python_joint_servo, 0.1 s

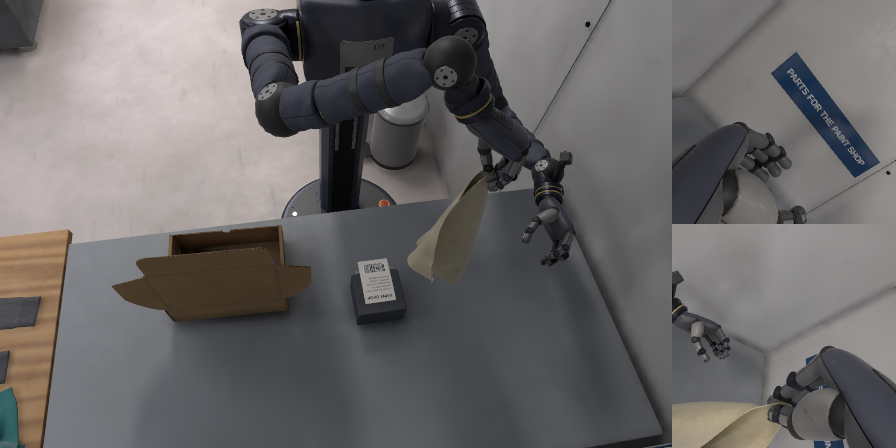R joints 106 0 -60 65 82 -82 -5, 557 128 537, 23 -2 -97, 36 93 7, 0, tips 18 43 125, 24 54 127, 7 46 125, -13 47 122, -27 49 109. L joints -1 29 12 107 78 -29 46, 580 313 265, 57 -82 0, -82 -57 0, 40, tips 15 -19 124, 21 -74 125, 4 -74 126, -12 -75 121, -27 -76 110. Torso joints 798. Base. Camera 986 -214 1196, -49 9 -87, 14 99 3
right.servo_j([1.851, 0.001, -1.043, 1.142, 1.428, -1.439, -0.083])
right.gripper.move(0.000)
right.move_thumb(0.018, 0.043, 0.125)
right.move_index(0.024, 0.054, 0.127)
right.move_middle(0.007, 0.046, 0.125)
right.move_ring(-0.013, 0.047, 0.122)
right.move_little(-0.027, 0.049, 0.109)
left.servo_j([-0.012, 0.508, 0.218, 1.862, 1.364, -0.499, 0.802])
left.gripper.move(0.040)
left.move_thumb(0.015, -0.019, 0.124)
left.move_index(0.021, -0.074, 0.125)
left.move_middle(0.004, -0.074, 0.126)
left.move_ring(-0.012, -0.075, 0.121)
left.move_little(-0.027, -0.076, 0.110)
torso.move(0.798)
base.move(0.000, 0.000, 0.000)

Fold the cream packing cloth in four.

right.servo_j([1.838, 0.010, -1.041, 1.167, 1.419, -1.408, -0.222])
right.move_thumb(0.020, 0.077, 0.107)
right.move_index(0.019, 0.033, 0.117)
right.move_middle(0.005, 0.038, 0.120)
right.move_little(-0.028, 0.049, 0.109)
left.move_index(0.021, -0.075, 0.126)
